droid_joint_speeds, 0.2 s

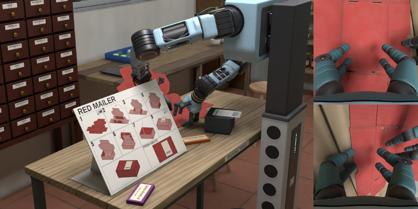R joints 26 -7 -94 84 -9 -96 101, 311 110 31, 59 -8 -80, 79 -12 60, 45, tips 19 -31 131, 19 31 131, -19 30 131, -19 -30 131. L joints 75 43 -116 90 116 -37 17, 428 105 47, -8 -54 -84, -99 14 0, 66, tips 18 41 131, 19 -41 131, -19 -41 131, -19 41 131. Torso joints 775. Base. Camera -692 1664 739, 56 -76 -33, -81 -59 -1

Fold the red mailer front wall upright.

[0.03, 0.00, -0.03, 0.01, 0.04, -0.01, 0.02, 0.58, 0.000, 0.000, 0.000, 0.000, 0.000, 0.000, 0.000, 0.000, 0.000, 0.000, 0.000, 0.000, -0.13, -0.11, 0.08, -0.23, 0.10, -0.06, -0.20, 0.41, 0.000, 0.000, 0.000, 0.000, 0.000, 0.000, 0.000, 0.000, 0.000, 0.000, 0.000, 0.000, -0.002, 0.000, 0.000, 0.00]
